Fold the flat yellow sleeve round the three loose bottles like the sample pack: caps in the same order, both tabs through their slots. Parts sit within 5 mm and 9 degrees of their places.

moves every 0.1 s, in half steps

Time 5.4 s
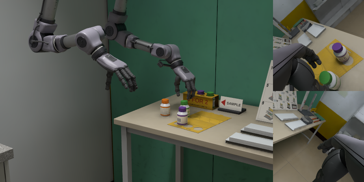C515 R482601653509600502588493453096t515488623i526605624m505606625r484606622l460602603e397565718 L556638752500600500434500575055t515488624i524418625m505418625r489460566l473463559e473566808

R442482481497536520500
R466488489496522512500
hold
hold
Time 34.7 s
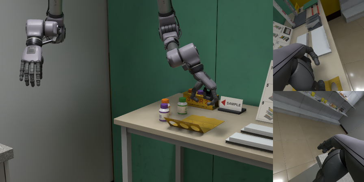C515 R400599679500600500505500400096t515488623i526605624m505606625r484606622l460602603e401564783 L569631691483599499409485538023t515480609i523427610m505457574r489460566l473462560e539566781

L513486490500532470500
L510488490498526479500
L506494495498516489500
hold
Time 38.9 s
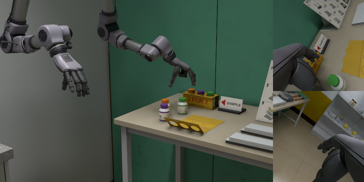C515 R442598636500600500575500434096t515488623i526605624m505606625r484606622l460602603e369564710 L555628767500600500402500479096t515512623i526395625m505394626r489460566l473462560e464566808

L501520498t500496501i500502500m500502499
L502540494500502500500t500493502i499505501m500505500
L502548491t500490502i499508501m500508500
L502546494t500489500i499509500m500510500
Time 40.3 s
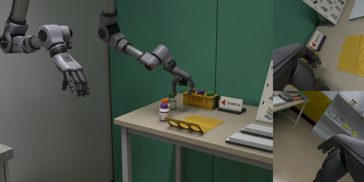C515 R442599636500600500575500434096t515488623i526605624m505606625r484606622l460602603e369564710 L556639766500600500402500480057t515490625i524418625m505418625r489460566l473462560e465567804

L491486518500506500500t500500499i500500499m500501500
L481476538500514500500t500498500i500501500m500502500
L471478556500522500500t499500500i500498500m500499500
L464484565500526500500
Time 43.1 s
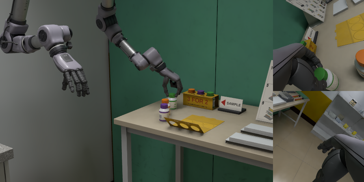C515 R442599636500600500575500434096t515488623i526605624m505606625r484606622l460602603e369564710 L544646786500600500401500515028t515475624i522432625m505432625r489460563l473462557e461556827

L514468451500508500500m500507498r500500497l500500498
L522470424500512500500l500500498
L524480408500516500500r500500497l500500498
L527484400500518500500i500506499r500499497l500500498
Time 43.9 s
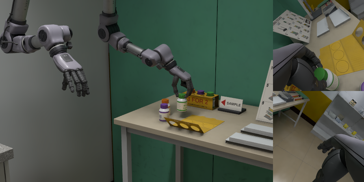C515 R442599636500600499575500434096t515488623i526605624m505606625r484606622l460602603e369564710 L554638750500600500407500537027t515475624i522432625m505433625r488459557l473461553e466568801

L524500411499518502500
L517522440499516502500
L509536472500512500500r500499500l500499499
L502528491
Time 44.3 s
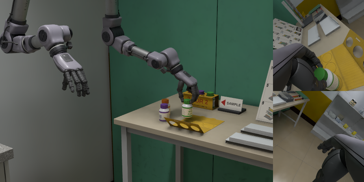C515 R443599636500600500575500434096t515488623i526605624m505606625r484606622l460602603e369564710 L558641736500600500412500547027t515475624i522432625m505433625r488458556l472461551e471570789

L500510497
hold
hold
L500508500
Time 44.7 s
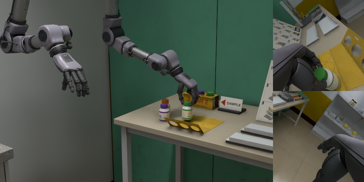C515 R442599636500600500575500434096t515488623i526605624m505606625r484606622l460602603e369564710 L558643736500600500412500548027t515475624i522432625m505433625r488457556l472460551e471570789

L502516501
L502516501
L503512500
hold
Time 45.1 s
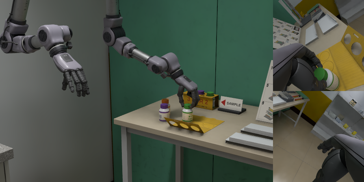C515 R442599636500600500575500434096t515488623i526605624m505606625r484606622l460602603e369564710 L559646736500600500412500548027t515475624i522432625m505433625r488457556l472460551e472570788

L500502500
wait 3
Lt500494499i500503500m500503499
Lt500500499i500501500m500501500
Lt500501500i500499500m500499500
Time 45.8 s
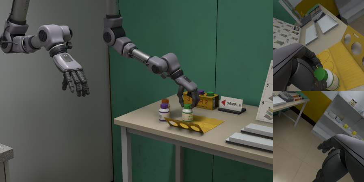C515 R442599636500600500575500434096t515488623i526605624m505606625r484606622l460602603e369564710 L559646736500600500412500548029t514477624i522432625m505433626r488457556l472460551e472570788

hold
Lt501500500i500498500m500498500
Lt500501500i500498500
Lt500505500i500495500m500495500
Lt500508500i501492500m500491500r500502504l500501504
Lt500510500i501489500m500489500r500503506
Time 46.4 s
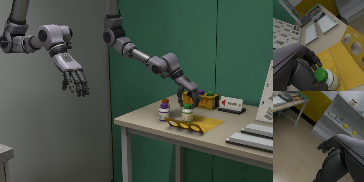C515 R442599636500600500575500434096t515488623i526605624m505606625r484606622l460602603e369564710 L558646736500600500412500548043t515483624i523425625m505425626r488458558l472461553e472570788

Lt500507500m500491500r500503507l500501505
Lr500501506l500501505
hold
Ll500501503
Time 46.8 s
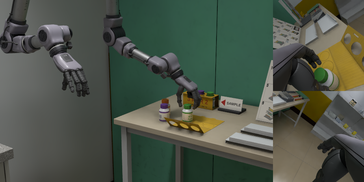C515 R442599636500600500575500434096t515488623i526605624m505606625r484606622l460602603e369564710 L558646736500600500412500548055t515488624i524418625m505418626r489460565l473462558e472570788

Lr500500501
L500490500
L500472500
L497456500500506500500
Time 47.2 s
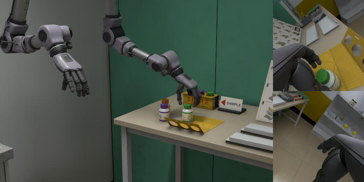C515 R442599636500600500575500434096t515488623i526605624m505606625r484606622l460602603e369564710 L558642736500600500412500548055t515489624i524418625m505418626r489460566l473462559e472570788

L494446501500516500500
L478452503500528500500
L451464508500540500500
L428480513500546500500
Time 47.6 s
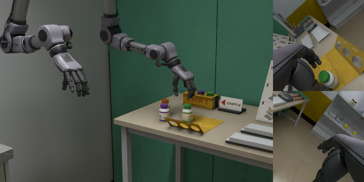C515 R443599636500600500575500434096t515488623i526605624m505606625r484606622l460602603e369564710 L551633737501600500426500567055t515489624i524418625m505418626r489460566l473462559e468569796

L416492515499546502500
L415504514499544502500
L420514513499544502500
L439524512499540502500
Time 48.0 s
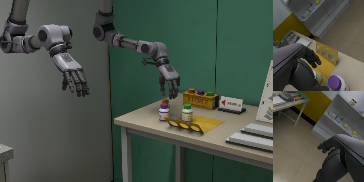C515 R442599636500600500575500434096t515488623i526605624m505606625r484606622l460602603e369564710 L534634740501600500452500588055t515489624i524418625m505418626r489460566l473462559e459566804

L465532506499532502500
L483530502500522503500
L494516501
L500504500500502500500
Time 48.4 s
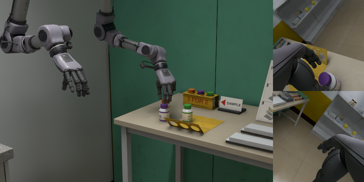C515 R443598636500600500575500434096t515488623i526605624m505606625r484606622l460602603e369564710 L530639741500600500464500593055t515489624i524418625m505418626r489460566l473462559e460565806

hold
hold
L502520501t500496500i500503500m500504500
L503538502t500495500i500505500m500506500
L503538502t500495500
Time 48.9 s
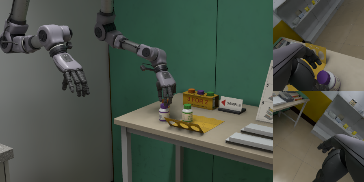C515 R442599636500600500575500434096t515488623i526605624m505606625r484606622l460602603e369564710 L531643741500600500464500593050t515486624i523421625m505421626r489460566l473462559e461566805

L502526501t500496500i500505500m500506500
L500512500t500496500i500505500m500506500
Lt500496500i500505500m500506500
L500500500t500496500i500505500m500506500
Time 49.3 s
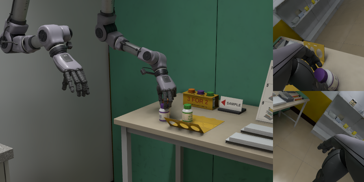C515 R442599636500600500575500434096t515488623i526605624m505606625r484606622l460602603e369564710 L531646741500600500464500593038t515481624i523427625m505428626r489460566l473462559e462566804

Lt500496500i500505500m500506500
Lt500496500i500505500m500506500
Lt500496500i500505500m500506499
Lt501500500i500505500m500501499
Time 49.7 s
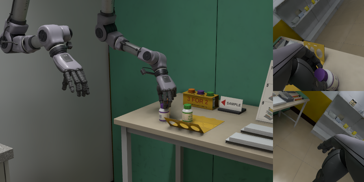C515 R442599636500600500575500434096t515488623i526605624m505606625r484606622l460602603e369564710 L531646741500600500464500593030t515478625i522433625m505434626r489460566l473462559e462566804

Li500505500
Lt500497499i500501500m500502499
L500496500t500491498i500501499m500505499r500500499l500500499
L500472500500502500500t500490498r500500497l500500497
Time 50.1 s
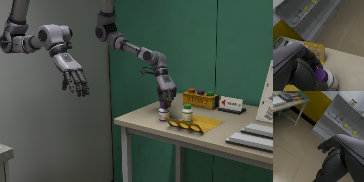C515 R442599636500600500575500434096t515488623i526605624m505606625r484606622l460602603e369564710 L531646741500600500464500593029t515478624i522434626m505435625r489460566l473462559e462566804

L501444498500504500500t500490499i500503499
L507422498500506500500i500504499m500505498r500500497
L516412495500510500500t500490499i500505499m500506498r500500497l500500498
L544422485500512500500t501489498m500507498l500500498
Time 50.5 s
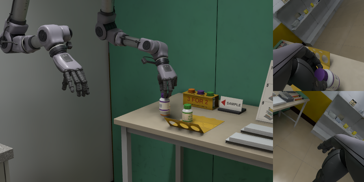C515 R442599636500600500575500434096t515488623i526605624m505606625r484606622l460602603e369564710 L533631741501600500468500595028t515477625i522434625m505434626r489460562l473462556e462565809

L569438474499512502500t501488497i500505499m500507497r500500497l500500498
L584452468499512502500r500499497l500499498
L588456469500512500500m500507497l500499498
L588458469500512500500r500499498l500499498
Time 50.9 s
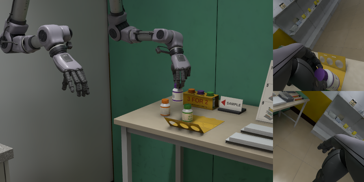C515 R442599636500600500575500434096t515488623i526605624m505606625r484606622l460602603e369564710 L549619734500600500477500597027t515477624i522434625m505435625r488459558l473462553e481566807

L586464469500510500500
L584482471500512500500
L574508475500514500500r500499499l500499499
L545548484500514500500
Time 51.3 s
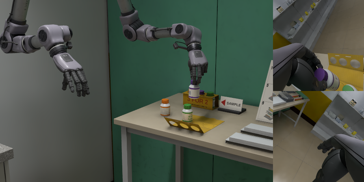C515 R443598636500600500575499434096t515488623i526605624m505606625r484606622l460602603e369564710 L567616728500600500486500599027t515477624i522434625m505435625r488459557l473461552e499565798

L516582492500512500500
L498596499500510500500
L499594502500510497500
L500576500500508497500
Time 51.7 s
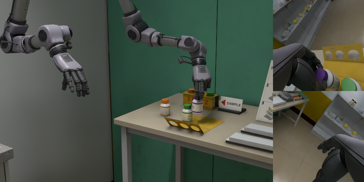C515 R442599636500600500575500434096t515488623i526605624m505606625r484606622l460602603e369564710 L569635727500600500495500600027t515477624i522434625m505435625r488458556l472460551e502565789

L500556500500506500500
L500530500
hold
hold
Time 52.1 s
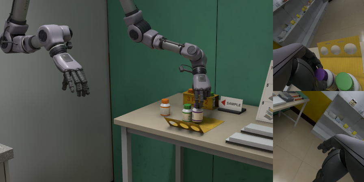C515 R442599636500600500575500434096t515488623i526605624m505606625r484606622l460602603e369564710 L569643727500600500498500600027t515477624i522434625m505435625r488458556l472460551e504565785

L500500500
hold
L500508500
L501516498
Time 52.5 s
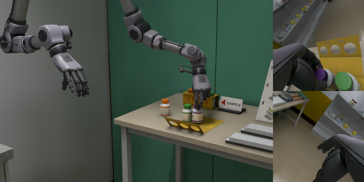C515 R442599636500600500575500434096t515488623i526605624m505606625r484606622l460602603e369564710 L569644727500600500498500600027t515477624i522434625m505435625r488458556l472460551e504565785

L501516498
L501510498
L499506502
L500502500
hold
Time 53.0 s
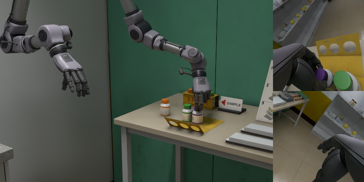C515 R442599636500600500575500434096t515488623i526605624m505606625r484606622l460602603e369564710 L569646727500600500498500600027t515477624i522435625m505435625r488458556l472460551e505565783

hold
L500502500t500494499i500503499m500504499
Lt499500500i500500501m500501500
Lt500501500i500499500m500499500
Li500499500
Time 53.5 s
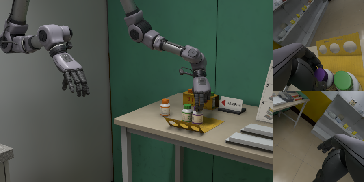C515 R442599636500600500575500434096t515488623i526605624m505606625r484606622l460602603e369564710 L569646727500600500498500600030t515479624i522434626m505434625r488458556l472460551e505565783

Lt501500500i500499500m500499500
Lt500501500i500498500m500498500
Lt500505500i501494500m500494500
L500500500t500509500i501490500m500490500r500501505l500501504
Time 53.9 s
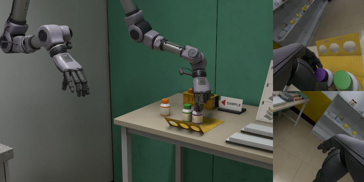C515 R442599636500600500575500434096t515488623i526605624m505606625r484606622l460602603e369564710 L569646727500600500498500600036t515481624i523430626m505430625r488458556l472460552e505565783

Lt500510500i501488500m500488500r500502506l501502505
Li501490500m500490500r500502507l501502506
Lt500502500r500501505l500501504
Li500498500l500500503
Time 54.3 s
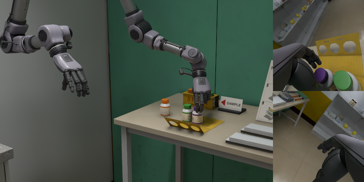C515 R442598636500600500575500434096t515488623i526605624m505606625r484606622l460602603e369564710 L569646727500600500498500600056t515489624i524418626m505419625r489460564l473463558e505565783

Lr500500502
hold
L500490500
L500472500
L498452503
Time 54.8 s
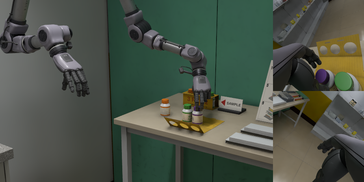C515 R442598636500600500575500434096t515488623i526605624m505606625r484606622l460602603e369564710 L569643727500600500498500600055t515488625i524418626m505418625r489460566l473462559e504565784

L491442508
L474446525
L448466549
L431486566
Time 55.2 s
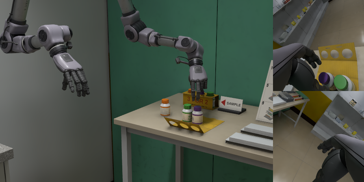C515 R443598636500600500575500434096t515488623i526605624m505606625r484606622l460602603e369564710 L563633733500600500498500600055t515488625i524418626m505418625r489460566l473462559e498566797

L422498574
L423502573
L423502573
L423504573
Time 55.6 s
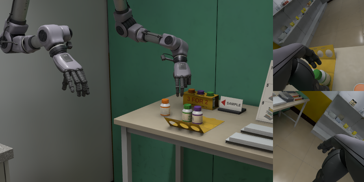C515 R442598636500600500575500434096t515488623i526605624m505606625r484606622l460602603e369564710 L547632748500600500497500600055t515488625i524418626m505418625r489460566l473462559e486561818

L428508566
L441518556
L460536537
L481536518
